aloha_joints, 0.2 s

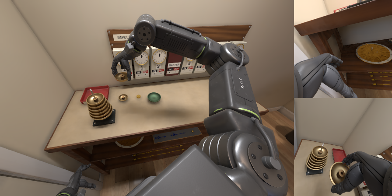R joints 110 58 -86 110 98 -69 31, 496 -163 1077, -8 15 -99, 89 46 0, 58, tips 13 2 105, 20 73 105, 5 73 105, -8 35 47, -18 35 43. L joints -28 21 -8 134 20 -59 31, 336 139 705, 1 -43 -90, -100 -6 1, 81, tips 13 10 103, 18 -89 104, 3 -89 105, -11 -90 102, -24 -88 86. Torso joints 637. Base. Head -33 44. Camera 120 -46 1311, 60 -39 -70, -55 -83 0
[-0.489, 0.363, -0.143, 2.336, 0.341, -1.028, 0.548, 1.00, 0.013, 0.010, 0.103, 0.018, -0.089, 0.104, 0.003, -0.089, 0.105, -0.011, -0.090, 0.102, -0.024, -0.088, 0.086, 1.913, 1.013, -1.493, 1.921, 1.710, -1.206, 0.542, 0.73, 0.013, 0.002, 0.105, 0.020, 0.073, 0.105, 0.005, 0.073, 0.105, -0.008, 0.035, 0.047, -0.018, 0.035, 0.043, 0.637, 0.000, 0.000, 0.000, -0.585, 0.773]

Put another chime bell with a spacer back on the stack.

[-0.490, 0.364, -0.142, 2.338, 0.342, -1.029, 0.549, 1.00, 0.013, 0.010, 0.103, 0.018, -0.089, 0.104, 0.003, -0.089, 0.105, -0.011, -0.090, 0.102, -0.024, -0.088, 0.086, 1.947, 0.817, -1.489, 1.821, 1.756, -1.198, 0.540, 0.54, 0.013, 0.018, 0.105, 0.019, 0.065, 0.105, 0.005, 0.062, 0.104, -0.009, 0.035, 0.047, -0.018, 0.035, 0.043, 0.637, 0.000, 0.000, 0.000, -0.584, 0.772]
